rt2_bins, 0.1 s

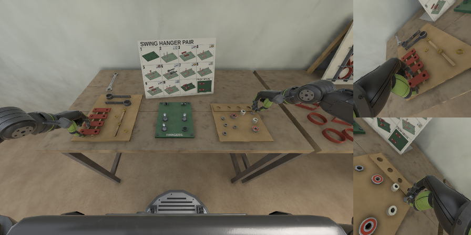R 513 -402 40, 6 1 -100, 97 25 6, 0, tips 15 38 124, 24 54 125, 6 52 125, -9 40 63, -21 40 56. L 388 399 38, 3 1 -100, -100 0 -3, 21, tips 15 -21 124, 15 -72 126, 6 -43 75, -10 -40 66, -22 -39 60. Base. Head 0 50. Camera 98 0 465, 64 0 -77, 0 -100 0

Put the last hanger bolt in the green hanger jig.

0 128 128 129 128 128 128 255 128 128 128 128 128 128 128 128 128 128 128 128 128 128 128 128 128 128 128 128 128 199 128 128 128 128 128 128 128 128 128 128 128 128 128 128 128 128 128 128 128 128
